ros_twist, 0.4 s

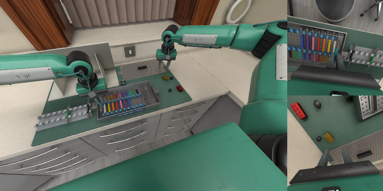R 635 -331 92, 12 -3 -99, 27 96 0, 42. L 482 85 90, 0 0 -100, 0 100 0, 8. Base. Camera 128 -25 501, 60 -20 -77, -31 -95 0

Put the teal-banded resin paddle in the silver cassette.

right_twist: {linear: {x: 0.000, y: -0.001, z: 0.000}, angular: {x: 0.00, y: 0.00, z: 0.00}}
right_gripper: {position: 0.042}
left_twist: {linear: {x: -0.018, y: -0.235, z: -0.004}, angular: {x: 0.00, y: 0.00, z: 0.00}}
left_gripper: {position: 0.000}
cmd_vel: {linear: {x: 0.000, y: 0.000}, angular: {z: 0.000}}
